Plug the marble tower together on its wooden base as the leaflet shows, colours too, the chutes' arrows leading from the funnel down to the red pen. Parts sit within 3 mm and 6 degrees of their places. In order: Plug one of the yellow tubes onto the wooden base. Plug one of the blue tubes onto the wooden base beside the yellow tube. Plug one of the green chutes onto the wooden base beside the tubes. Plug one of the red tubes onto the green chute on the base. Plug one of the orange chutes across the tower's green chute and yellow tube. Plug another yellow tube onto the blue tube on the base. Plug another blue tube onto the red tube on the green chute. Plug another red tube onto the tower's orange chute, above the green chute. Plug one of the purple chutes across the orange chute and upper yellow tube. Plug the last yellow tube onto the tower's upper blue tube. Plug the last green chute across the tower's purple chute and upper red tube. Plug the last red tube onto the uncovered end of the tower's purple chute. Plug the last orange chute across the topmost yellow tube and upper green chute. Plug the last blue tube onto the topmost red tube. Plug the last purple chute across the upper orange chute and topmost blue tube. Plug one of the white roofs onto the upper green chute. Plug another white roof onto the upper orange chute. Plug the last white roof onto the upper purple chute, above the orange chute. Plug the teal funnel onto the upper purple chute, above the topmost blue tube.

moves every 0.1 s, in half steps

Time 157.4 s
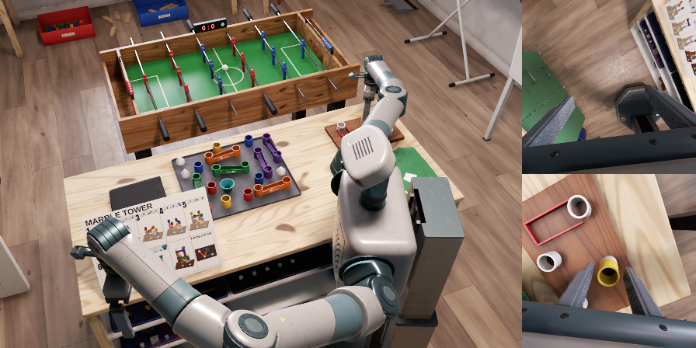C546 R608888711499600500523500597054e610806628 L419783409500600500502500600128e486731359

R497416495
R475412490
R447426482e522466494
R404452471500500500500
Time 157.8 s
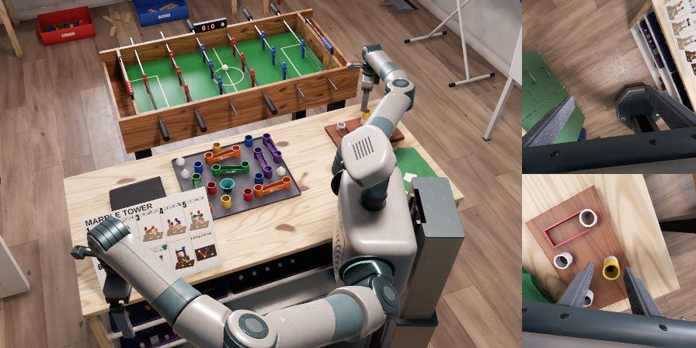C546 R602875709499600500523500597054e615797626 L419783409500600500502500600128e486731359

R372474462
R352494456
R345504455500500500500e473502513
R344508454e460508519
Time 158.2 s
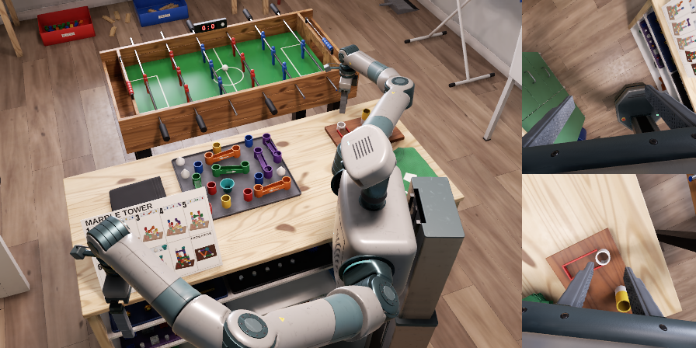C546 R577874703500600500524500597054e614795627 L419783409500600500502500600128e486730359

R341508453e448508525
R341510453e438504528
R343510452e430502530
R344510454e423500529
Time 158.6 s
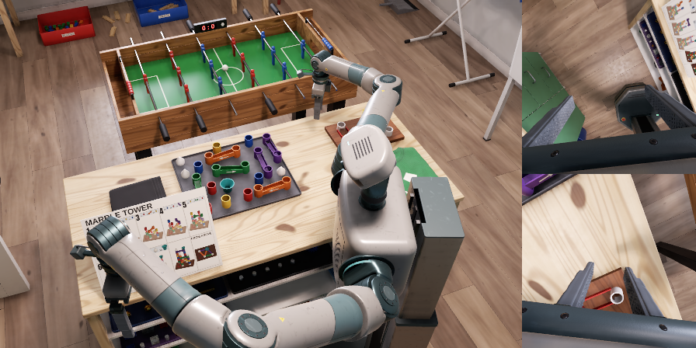C546 R549876697500600500524500597054e605796631 L419783409500600500502500600128e486730359

R344510454e414496529
R344508454e403494529
R344508454e392488530
R344508454e385484525
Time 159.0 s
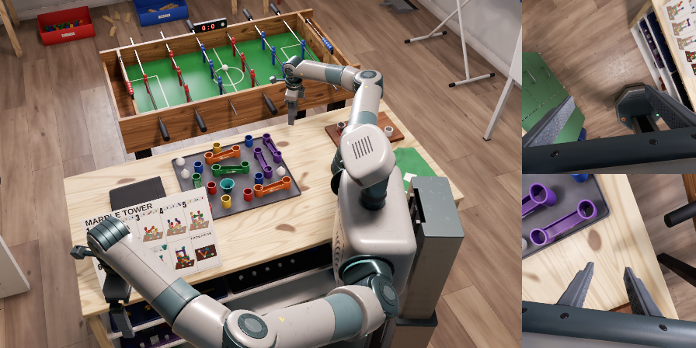C546 R521878690500600500524500597054e589795637 L419783409500600500502500600128e486730359

R344510454e377480522
R342508454
R347514455
R354518455
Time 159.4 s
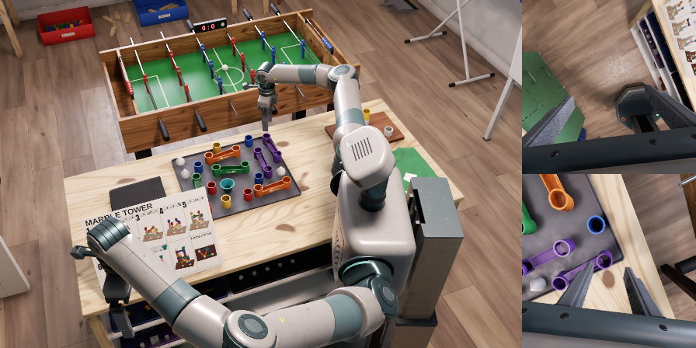C546 R494881683500600500524500597054e568792641 L419783409500600500502500600128e487731359

R371526458e369486495
R407530469e396490493
R445530482e428494493
R479522493
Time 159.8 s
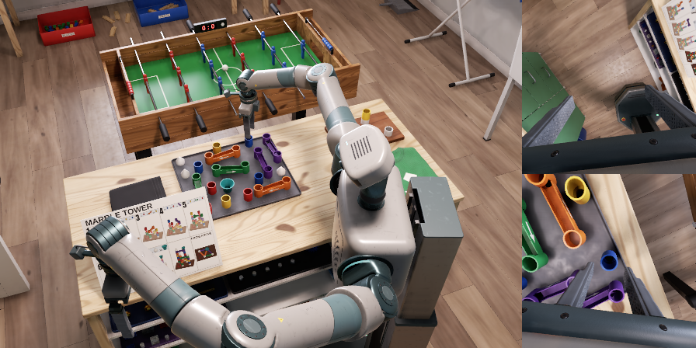C546 R478886679500600500524500597054e549790640 L419783409500600500502500600128e487730358

hold
hold
hold
hold
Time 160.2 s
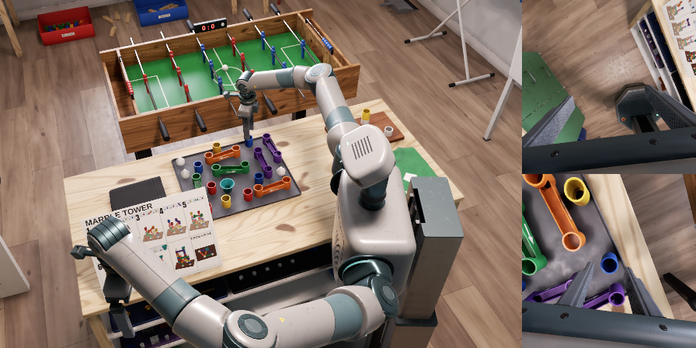C546 R478887679500600500524500597054e548790640 L419783409500600500502500600128e487730358

R499508498
R500524500
R500546500
R500560500
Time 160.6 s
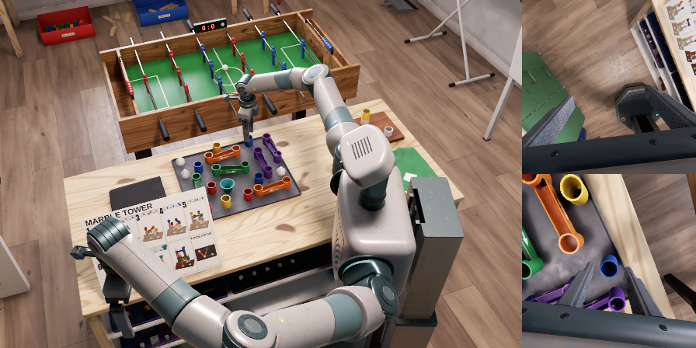C546 R477893679500600500523500597054e546791640 L419783409500600500502500600128e487730358

R502558499
R504546498
R504526498
R502512499500500500460
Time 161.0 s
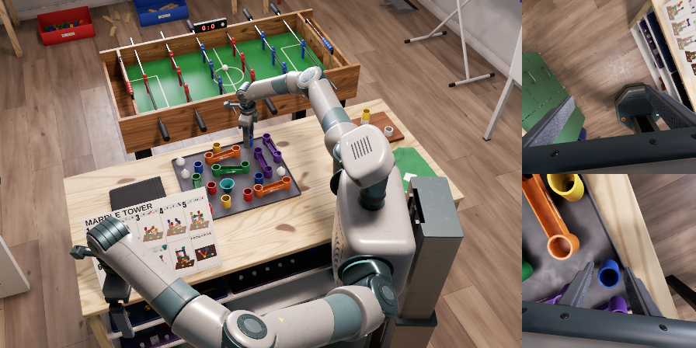C546 R477901679500600500523500597054e542793639 L419783409500600500502500600128e487730358

R502502499500500500460
R501498497500500500460
R501498497500500500490
R501494497500500500490
R501482497500500500490
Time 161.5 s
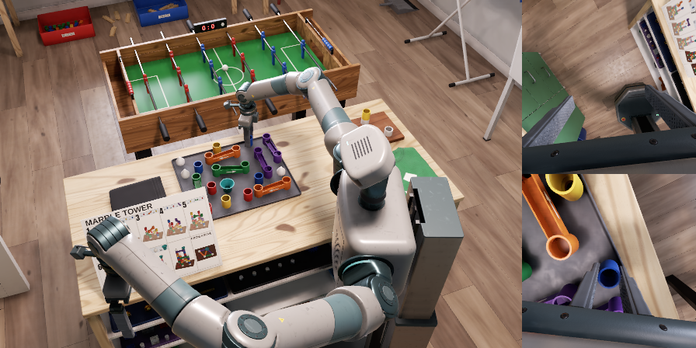C546 R477901680500600500524500597034e541793639 L419783409500600500502500600128e487730358

R504462498
R513432498
R527412500
R553416503
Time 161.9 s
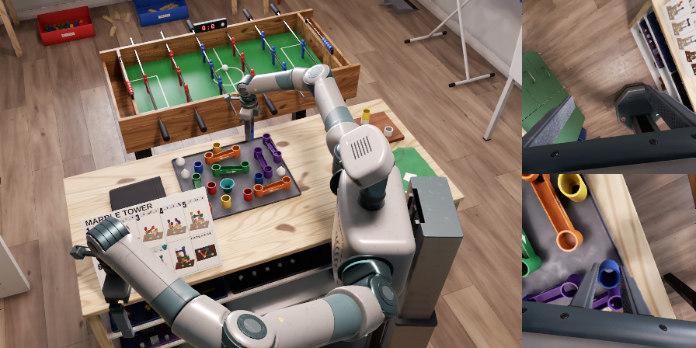C546 R479890680500600500523500597034e547791640 L419783409500600500502500600128e487730358

R583438506
R619464511e621510506
R643478515e638522500
R662488517
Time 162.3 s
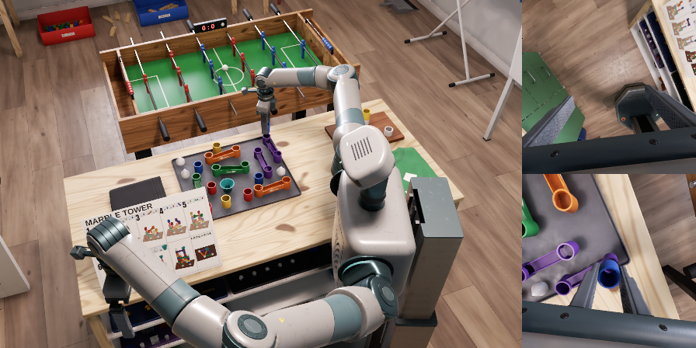C546 R499883681500600500524500597034e568792641 L419783409500600500502500600128e487731359

R665490515
R667494514e639518475
R665492515e633516467
R665492515e626514461
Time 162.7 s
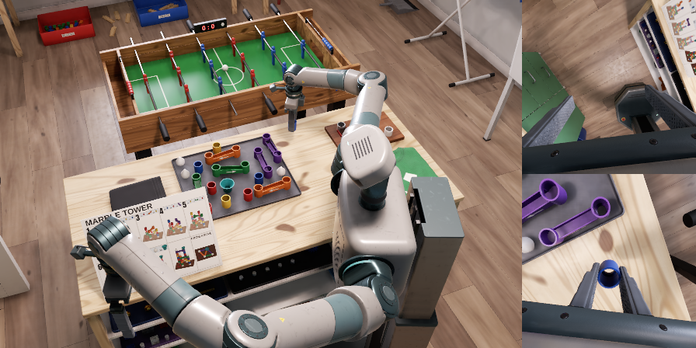C546 R528882683500600500523500597034e593796636 L419783409500600500502500600128e487730359

R666492517e616508459
R666494517e608506456
R666492517e603500452
R666492517e597498448
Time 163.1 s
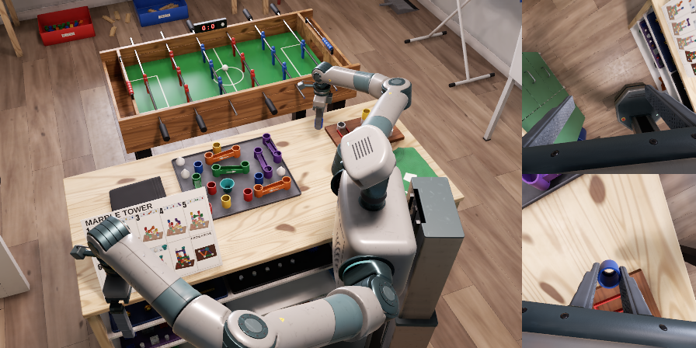C546 R556882686500600500523500597034e613797627 L419783409500600500502500600128e486731359

R666492517e588496448
R666494517e581496447
R666492517e571498450
R666492517e562496454
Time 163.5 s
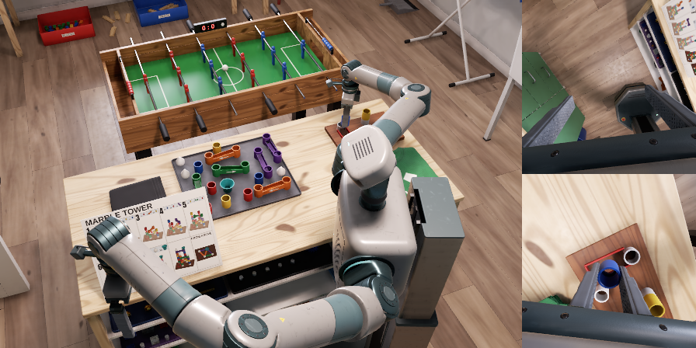C546 R585881688500600500523500597034e627796618 L419783409500600500502500600128e486731359

R666492517e553496459
R666496517e547498459
R666496517e537502466
R656502515e527506473
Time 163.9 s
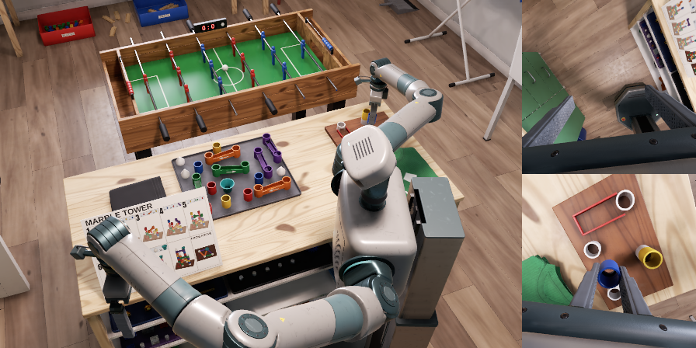C546 R613880690500600499523501597034e636796611 L419783409500600500502500600128e486731359

R640512514e514512484
R603524510
R565528506
R528520502
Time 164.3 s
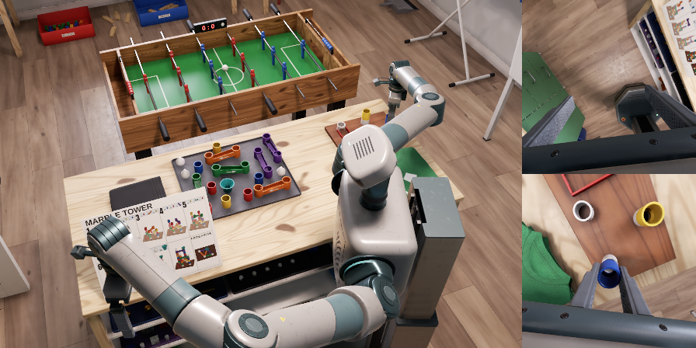C546 R630884691500600499524501597034e637799609 L419783409500600500502500600128e486730359

R511510499
hold
hold
hold
R502510499501500502500
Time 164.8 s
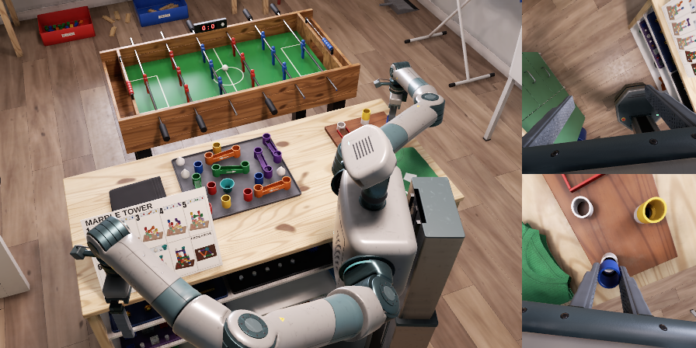C546 R631885691500600500523500597034e637800609 L419783409500600500502500600128e486730359

R502524499
R502532499
R502530499
R501524497
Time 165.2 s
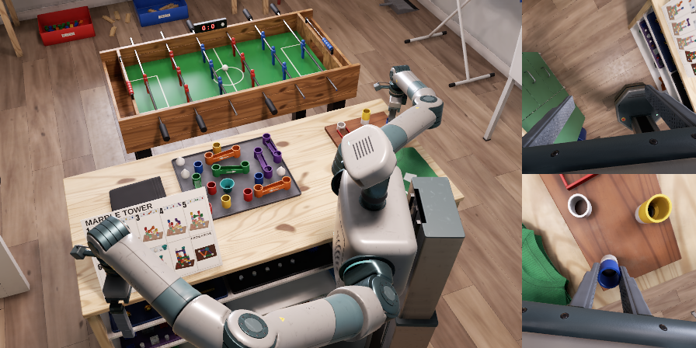C546 R631890692500600500523500597034e636803609 L419783409500600500502500600128e486730359

R501518497
hold
hold
hold
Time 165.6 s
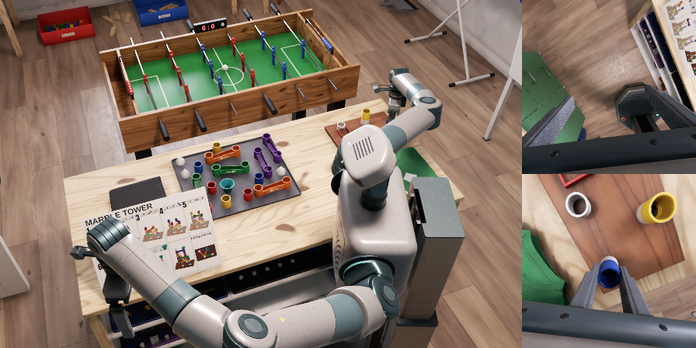C546 R631892691500600500523500597034e636804609 L419783409500600500502500600128e486730359

hold
R502500499500500500520
R502498499
R502496499
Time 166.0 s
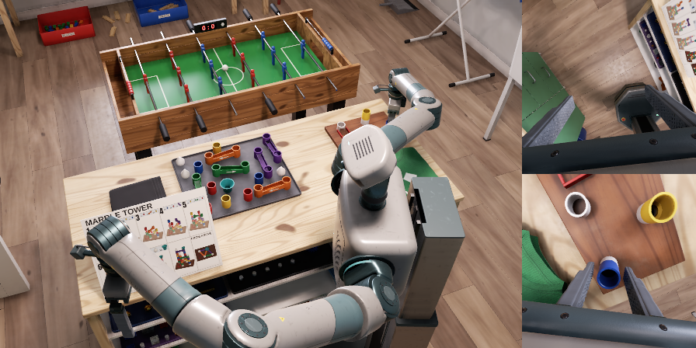C546 R631892692500600500523500597054e636804609 L419783409500600500502500600128e486730359

R504490498
R503478496
R503464496
R501436497
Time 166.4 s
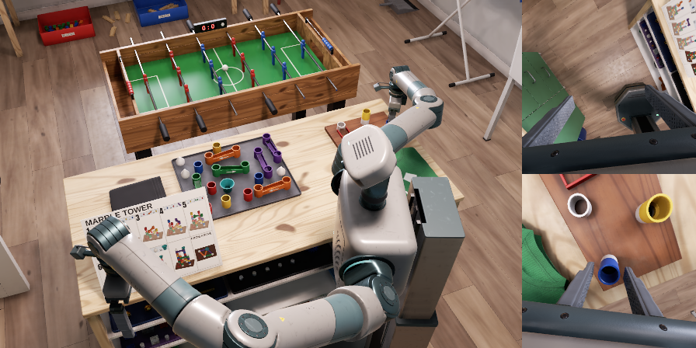C546 R631888691500600500523500597054e637802609 L419783409500600500502500600128e486730359

R493412495501498502500e518454491
R468410484500490500500e520450486
R436424469500480500500e521454483
R398452450500468500500e518466487
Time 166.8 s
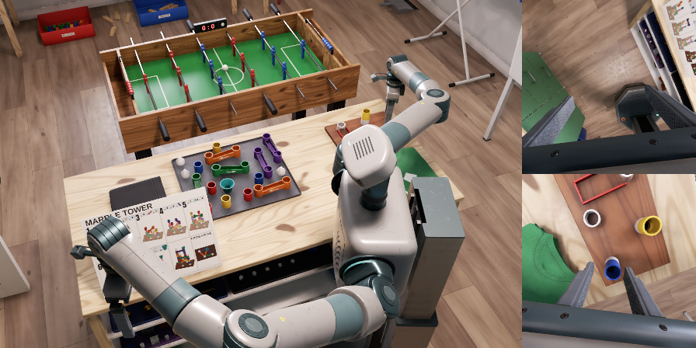C546 R624874689500600501517499599054e640794607 L419783409500600500502500600128e486730359

R369474437498460501500e514478487
R350494429498456501500e502492499
R344500427498454501500e494494505
R342506426499452503500e484496517
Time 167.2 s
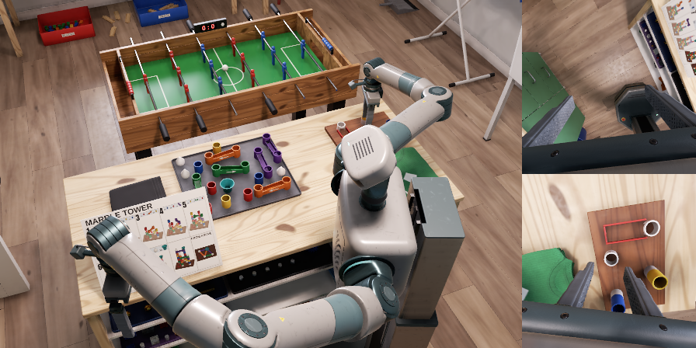C546 R599873678501600501491500600054e641790605 L419783409500600500502500600128e486730359

R342506426499452503478e473500527
R341508424499452503500e462504536
R342504426498452501500e448504548
R343508425498452501500e439506552
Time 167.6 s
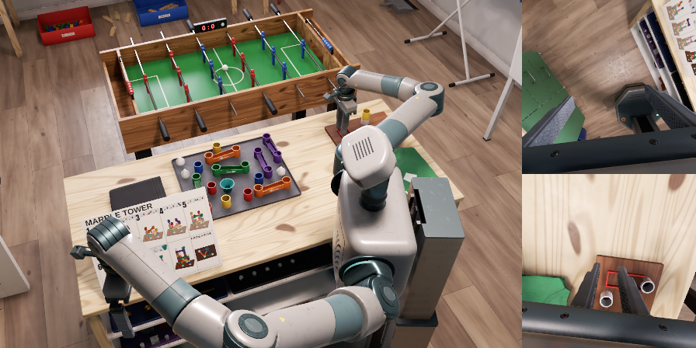C546 R571874667500600501463499593032e636790611 L419783409500600500502500600128e486731359

R343508425498452501500e430506556
R343506425498452501500e416506561
R343506425499452503500e406504563
R344504427499454503500e391504564
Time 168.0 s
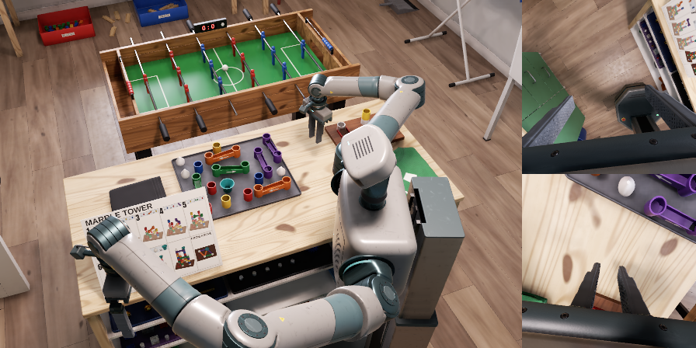C546 R543876655500600501438500578032e622791622 L419783409500600500502500600128e486730359

R344506427498454501500e384504563
R342504428498454501500e371502560
R343506425500452500500e356500557
R343504425501452502500e352500548
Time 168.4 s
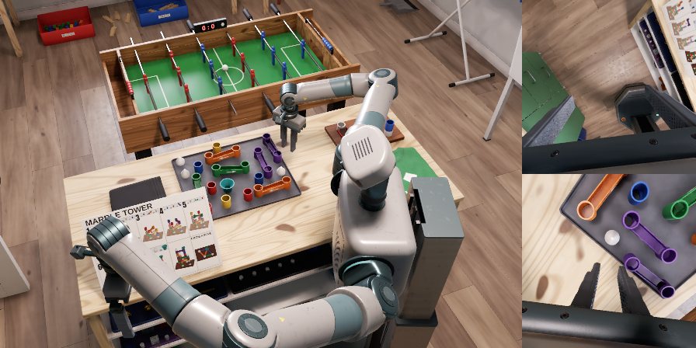C546 R515877644501600500419500558032e601791633 L419783409500600500502500600128e486731359

R345506424501452502500e346498539
R344504427499454503500
R344504427498454501500
R344504427500454500500
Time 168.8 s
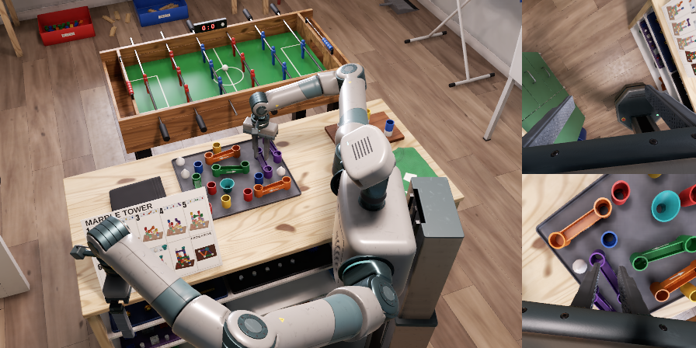C546 R488879632501600500406501533032e574790640 L419783409500600500502500600128e486730359

R346504426501452502500
R346504426501452502500
R346504426499452503500
R344504427499454503500e328494461
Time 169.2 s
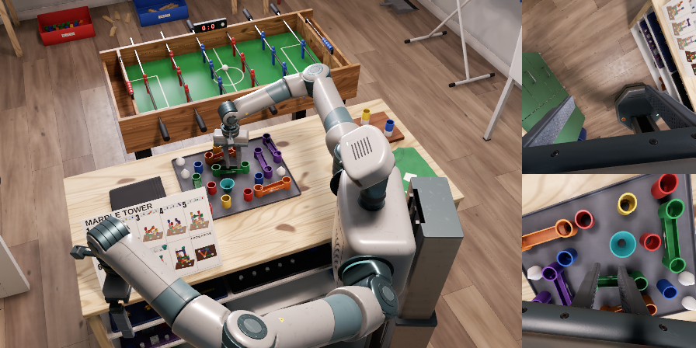C546 R460880621501600500400501505032e544790639 L419783409500600500502500600128e487730359

R346508426501454502500
R351512432501456502500
R367520436501460502500
R404528453501470502500
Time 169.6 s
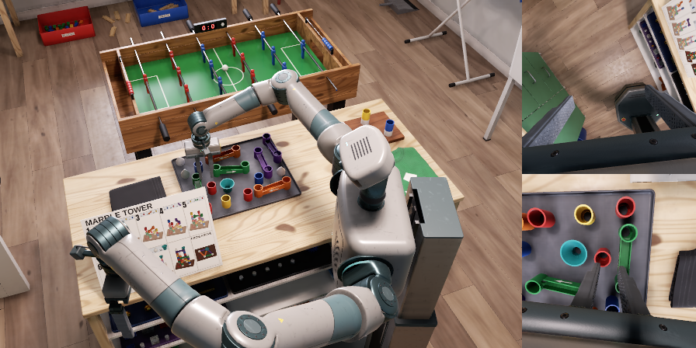C546 R435883610501600500402501480032e516790631 L419783409500600500502500600128e487730359

R441532471501482502500
R476522487
R494510496
R502500499501498502500
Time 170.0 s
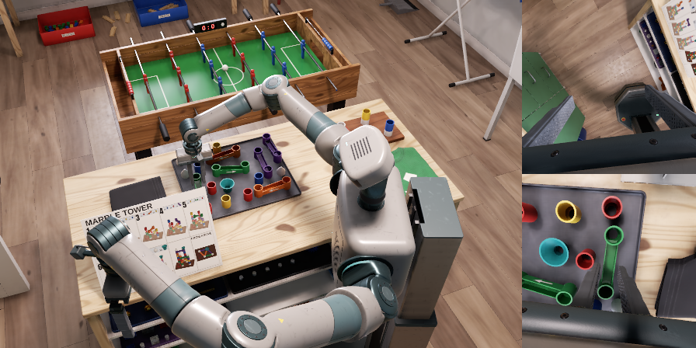C546 R429887608500600500403500474032e508792626 L419783409500600500502500600128e487730358

R502498499
hold
R502500499
R502510499
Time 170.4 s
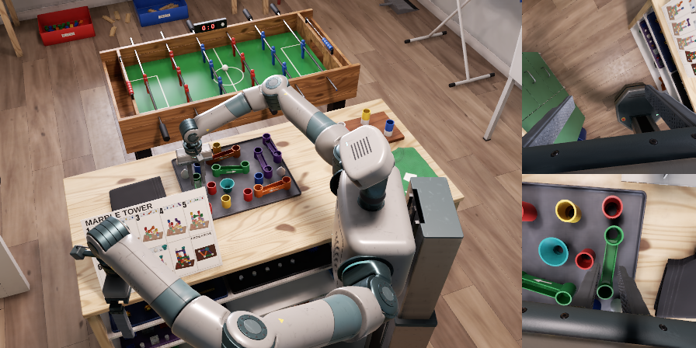C546 R429887608500600500404500473032e508792626 L419783409500600500502500600128e487730358

R502526499
R502548499
R501564497
R502562499e480524485
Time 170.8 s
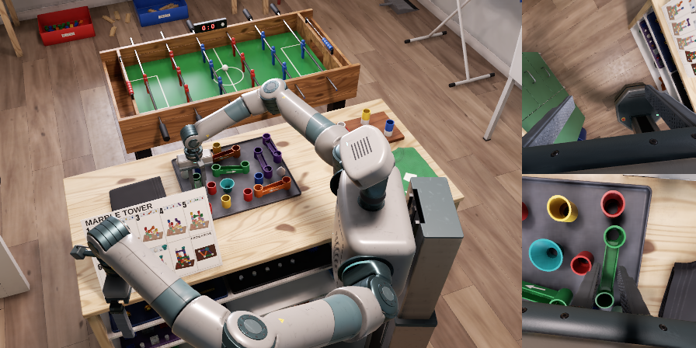C546 R429896608500600500404500473032e507795625 L419783409500600500502500600128e487730358

R502550499
R501528497
R502512499501500502468
R502502499
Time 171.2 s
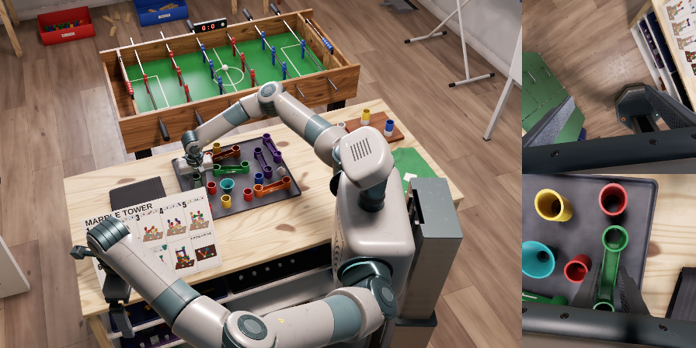C546 R429901608500600500404500473025e505797624 L419783409500600500502500600128e487731359

hold
hold
R502496499
R502482499500500500500
R502460499
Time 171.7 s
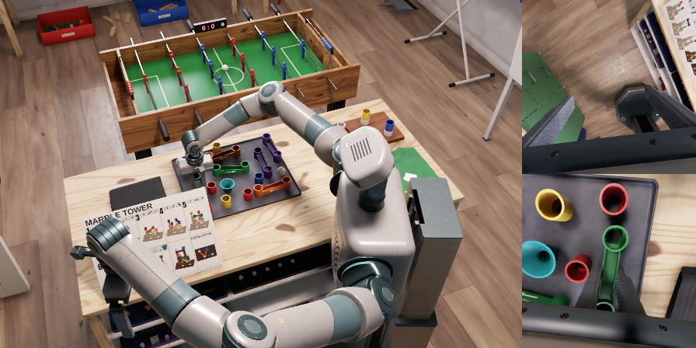C546 R429900608500600500404500473024e505797624 L419783409500600500502500600128e487731359

R501424497
R505398497500502500500
R522394509500508500500
R547406524499520498500
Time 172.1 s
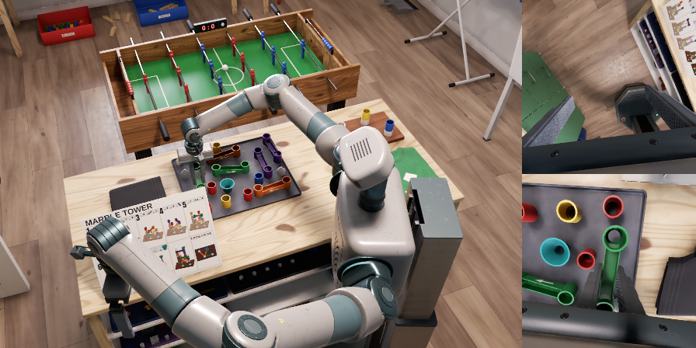C546 R431885608499600500403499476024e509792627 L419783409500600500502500600128e487731359

R584432546499538498500e584472546
R617452563499552498500e616480555
R643472575500562500500
R652484579500568500500
